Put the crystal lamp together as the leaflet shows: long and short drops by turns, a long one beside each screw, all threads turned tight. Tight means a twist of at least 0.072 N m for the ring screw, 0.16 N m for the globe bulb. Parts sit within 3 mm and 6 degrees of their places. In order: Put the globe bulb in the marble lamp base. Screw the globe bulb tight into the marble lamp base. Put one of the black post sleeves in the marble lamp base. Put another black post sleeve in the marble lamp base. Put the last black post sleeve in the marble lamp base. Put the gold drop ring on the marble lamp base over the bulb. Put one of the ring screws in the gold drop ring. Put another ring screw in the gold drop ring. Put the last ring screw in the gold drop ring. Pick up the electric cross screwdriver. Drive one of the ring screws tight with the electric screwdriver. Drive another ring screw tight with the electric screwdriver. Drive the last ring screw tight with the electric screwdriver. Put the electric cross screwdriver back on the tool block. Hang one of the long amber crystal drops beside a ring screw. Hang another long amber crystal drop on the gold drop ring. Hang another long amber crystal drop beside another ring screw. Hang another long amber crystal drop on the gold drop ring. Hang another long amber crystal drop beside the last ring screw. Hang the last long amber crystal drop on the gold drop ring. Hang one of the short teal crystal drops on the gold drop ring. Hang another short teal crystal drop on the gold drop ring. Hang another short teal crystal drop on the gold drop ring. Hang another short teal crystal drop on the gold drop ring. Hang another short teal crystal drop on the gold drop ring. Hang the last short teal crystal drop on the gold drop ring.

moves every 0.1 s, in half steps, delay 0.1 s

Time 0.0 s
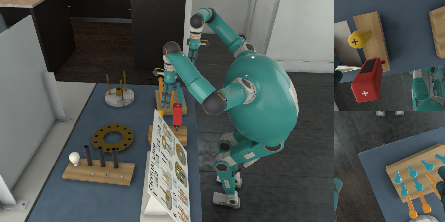C537 R545672598500600500469500405126t500425646i512574647m488574647e572628666 L510674508501600501530499595126t500575645i512426647m488426647e549644452

hold
R500494500e494506500 L500494500
R502482499e483512500 L502482499e497492499
R502466499501500502500e478508498 L502466499501500502500e496480500
R502452499e481494495 L500454500e498466501
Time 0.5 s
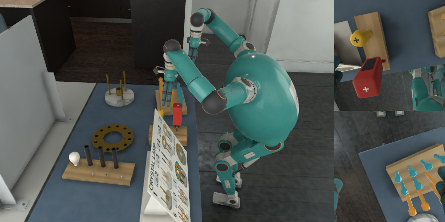C537 R545668598499600500469500405126t500425646i512574647m488574647e569629666 L510670508500600500530500595126t500575645i512426647m488426647e548642452

R502442499e488484492 L503442501e497458503
R502448499500500500500e494478491 L503446501e497462503
R502456499e499476492 L500456500501500502500e501464502
R501462497501500502500e501474493 L500464500e504466499
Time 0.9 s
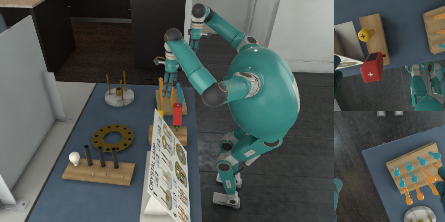C537 R546656598499600500469500405126t500425646i512574647m488574647e567624664 L510658508499600501530500595126t500575645i512426647m488426647e548633453

R500462500e504472494 L502462499e503464501
R500462500e506472493 L502460499e503462501
R500464500e508474493 L500462500e503464501
R500462500e510474492 L498464501e501466504
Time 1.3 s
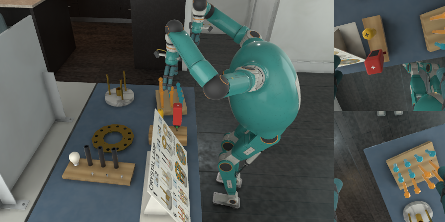C537 R546648598498600500469500405126t500425646i512574647m488574647e568618663 L511649508498600501530500595126t500575645i512426647m488426647e548625453

R498472501499500498500e508484493 L498474501499500498500e498474505
R494490502499500496500e509496494 L496492501499500496500e497484503
R494502502e503508497 L494504502e495498504
R497508499499500498500
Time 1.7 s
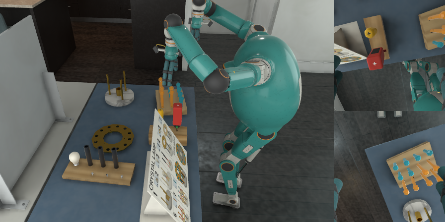C537 R545644598499600500469499405126t500425646i512574647m488574647e570616662 L510646508500600500530500595126t500575645i512426647m488426647e548621454

R498508501 L498506501
hold
hold
Rt500506500i500494500m500494500 L502486499500526500500t500493500i500507500m500507500e500490500
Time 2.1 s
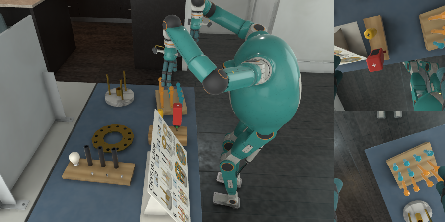C537 R545645599500600500469500405126t500425646i512574647m488574647e569618662 L510647508500600500530500595126t500575645i512426647m488426647e547622454

Rt500512500i500488500m500488500 L500476500500554500500t500488500i500512500m500512500e501480502
Rt500511500i500489500m500489500e502494499 L500470500500568500500t500489500i500511500m500511500e506474504
Rt500509499i500490499m500490499 L502468499500572500500t500491500i500511500m500511500e510472504
R502500499t500507500i500489500m500489500 L502468499500576500500t500493500i500511500m500511500e509468507
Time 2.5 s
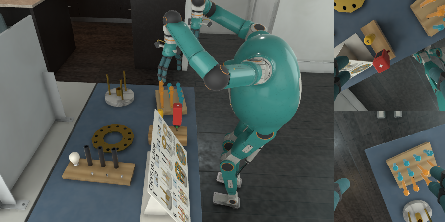C537 R545645598500600500469500405106t500438646i512561647m488561647e570617662 L510641508501600500570499571106t500562646i512439647m488439647e548617455

Rt500506500i500489500m500489500 L500466500501576502500t500494500i500511500m500511500e509472505
Rt500506500i500488500m500488500 L500468500501576502500t500494500i500511500m500511500e509470507
Rt500507500i500489500m500489500 L500472500498574501500t500494500i500511500m500511500e509470507
Rt500507500i500489500m500489500 L500474500498564501500t500493500i500511500m500511500e510476504
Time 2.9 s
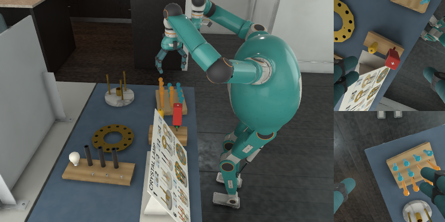C537 R545645598500600500469500405084t500446646i512547647m488547647e569617662 L510635508500600500598500521085t500555646i512453647m488453647e550611457

Rt500508500i500490500m500490500 L500476500500550500500t500492500i500504500m500504500e509478505
Rt500509500i500495500m500495500 L499490498500528500500t500491500i500505500m500505500
Rt500509500i500496500m500496500 L500494500t500491500i500504500m500504500
Rt500509500 Lt500496500i500500499m500500499
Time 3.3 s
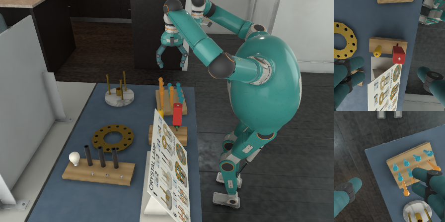C537 R545645598500600500469500405066t500456646i512538647m488538647e569617662 L510632508500600500600500498068t500545646i512460647m488460647e551608457

Rt500501500i500495500m500495500 Lt500496499i500506499m500506499
Rt500509498i500490498m500490498 Li500501500m500501500
Rt500504499i500498499m500498499 Lt500494499i500505500m500505500
Rt500502500i500503500m500503500 Lt500498500i500499500m500499500
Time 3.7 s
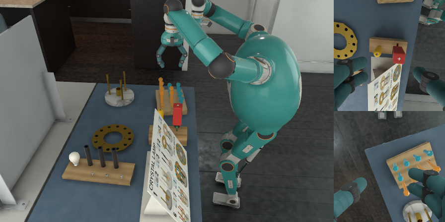C537 R545645598500600500469500405051t500463645i512531646m488531646e569617662 L510632508500600500600500498060t500540645i512463646m488463646e551608458

Li500499500m500499500 B502502503
B504506510
B507510517
B511514524
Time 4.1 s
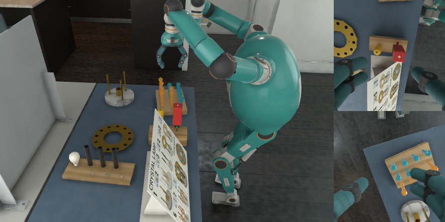C537 R542645595500600499471499404057t500462646i512536646m488536646e565617658 L509631504500600500600500501060t500539645i512462646m488462646e552608454

B514517530
B516521536
B518525542
B520528546
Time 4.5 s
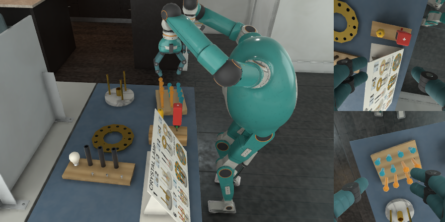C537 R530645578500600499482499402058t500462646i512536646m488536646e546617644 L507632484500600500599500511060t500539645i512462646m488462646e555608439

B522531552
B523533555
B525535559
L501500497 B526537561
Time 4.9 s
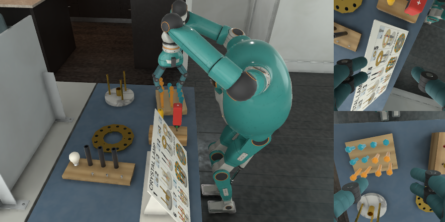C537 R515645550500600500499500400058t500462646i512536646m488536646e520617617 L509632453500600500596500528060t500539645i512462646m488462646e563608417

B527538564
B527539566
B527540566
B527540565
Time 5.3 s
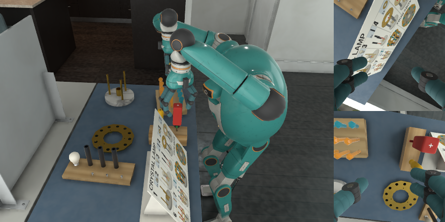C537 R504645513500600500519500402058t500462646i512536646m488536646e495617581 L517632417500600500589500546060t500539645i512462646m488462646e578608393

B528539565
B527538564
B526537562
B524534558
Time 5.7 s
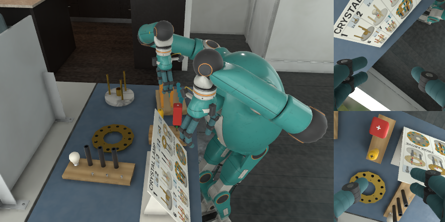C537 R500645476501600500537500407058t500462646i512536646m488536646e478617540 L532632384500600500578500563060t500539645i512462646m488462646e596608373

B523532554
B521530550
B519527546
B517523540
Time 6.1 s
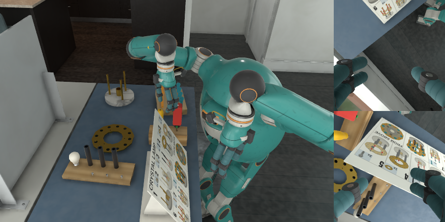C537 R503645446500600500552500414058t500462646i512536646m488536646e471617507 L548632361500600500567500574060t500539645i512462646m488462646e614608359

B515520534
B513517528
B510513522
B507509516
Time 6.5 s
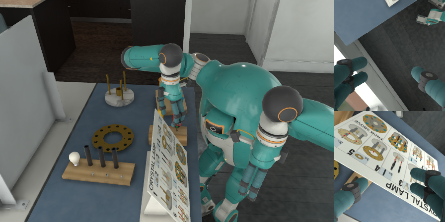C537 R506645430500600500559500419058t500462646i512536646m488536646e469617487 L559632349499600500560500580060t500539645i512462646m488462646e625608353

B504505509
hold
hold
hold
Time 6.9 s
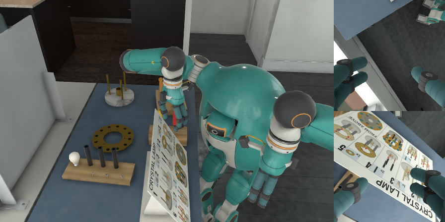C537 R507645427500600500560500420058t500462646i512536646m488536646e469617483 L561632347500600500559500581060t500539645i512462646m488462646e627608352

hold
hold
R461512509e487490538
R418526520e478478574
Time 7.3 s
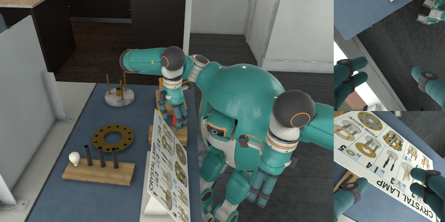C537 R504646428500600500560500420058t500462646i512536646m488536646e468617486 L561632347500600500559500581060t500539645i512462646m488462646e626608352

R392534526e480472590
R388536528e485484580
R386534527e484504567
R388540526
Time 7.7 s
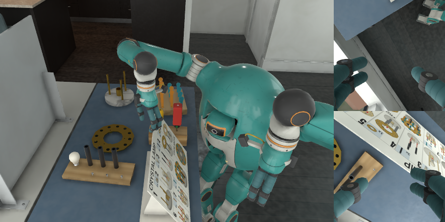C537 R480654434501600500560499420058t500462646i512536646m488536646e464614504 L561632347500600500559500581060t500539645i512462646m488462646e626608352

R389544525
R390550527
R396554525
R396556525
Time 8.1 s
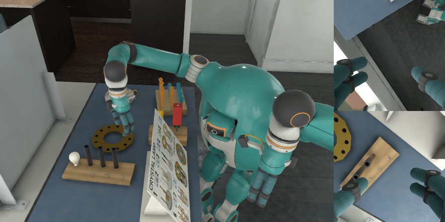C537 R456664439501600500560499420058t500462646i512536646m488536646e460622512 L561632347500600500559500581060t500539645i512462646m488462646e626608352

R396556525e493526516
R396558525501502504500e495524509
R396558525e494528502
R398560524e494532491
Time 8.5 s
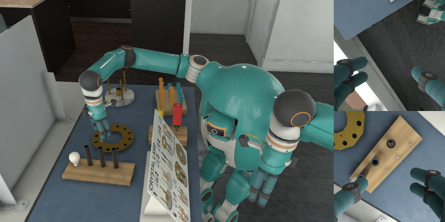C537 R433677445501600500560500420058t500462646i512536646m488536646e459628513 L561632347500600500559500581060t500539645i512462646m488462646e626608352

R393556524e497530482
R395556523e498530468
R401564523e500542457
R411568519
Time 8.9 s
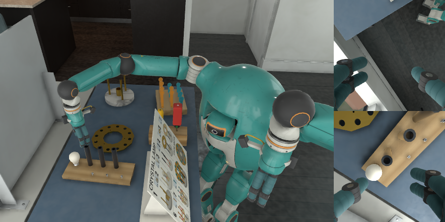C537 R410690450501600500559500420058t500462646i512536646m488536646e458636506 L561632347500600500559500581060t500539645i512462646m488462646e626608352

R442576512
R475572503
R493544499
hold
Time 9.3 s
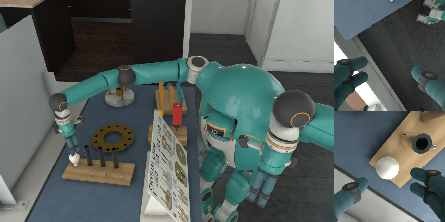C537 R402704452500600500559500420058t500462646i512536646m488536646e459644500 L561632347500600500559500581060t500539645i512462646m488462646e626608352

hold
hold
R497528503
R497554508
